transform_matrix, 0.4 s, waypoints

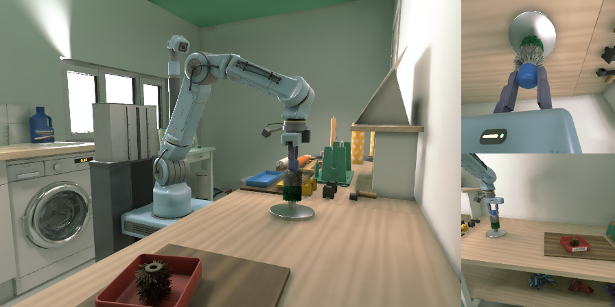R 552 -60 969, 0 0 -100, -6 100 0, 31. Camera 748 -856 1091, -45 89 -12, 89 45 0
matrix: -0.998 -0.058 0.002 0.552 -0.058 0.998 -0.004 -0.060 -0.002 -0.004 -1.000 0.969; gripper: 0.031

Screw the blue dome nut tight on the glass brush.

matrix: -0.691 0.723 -0.002 0.565 0.723 0.691 -0.003 -0.065 -0.001 -0.004 -1.000 0.968; gripper: 0.000
